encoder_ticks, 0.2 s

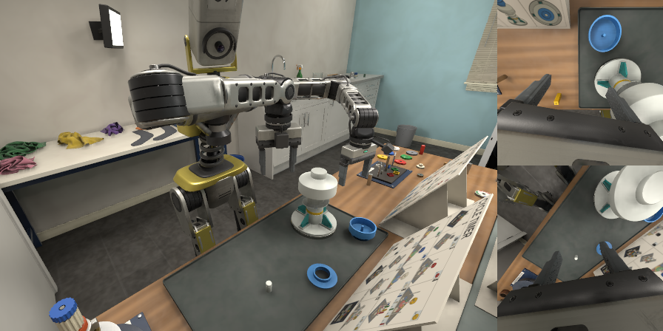R joints 106 18 -95 114 -77 84 128, 328 -6 274, 1 0 -100, 55 83 1, 70. L joints 86 62 -96 108 -95 82 33, 415 285 166, 0 1 -100, -23 -97 -1, 102. Torso joints 457. Base. Camera 728 -448 578, -69 58 -44, 66 75 -3
3249,2252,971,3340,1175,3007,3502,70,3032,2757,952,3282,969,2982,2428,102,457,0,0,2048

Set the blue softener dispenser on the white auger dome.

3256,2370,967,3437,1177,3015,3510,70,2997,2649,950,3169,951,2947,2445,102,457,0,0,2048
